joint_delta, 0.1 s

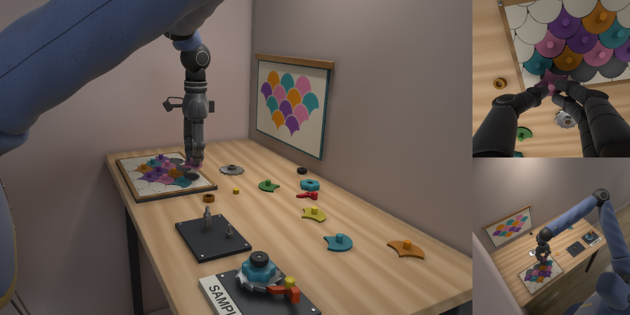R joints 128 21 -110 116 -69 30 111, 628 8 75, -1 1 -100, 30 96 0, 6, tips 0 -15 176, 15 14 178, -15 12 177. Torso joints 412. Base. Camera 224 -878 395, 49 81 -32, 86 -51 2

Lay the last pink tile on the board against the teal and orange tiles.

R481496502507505474576497t500502499i500497499m500501500 B500500500
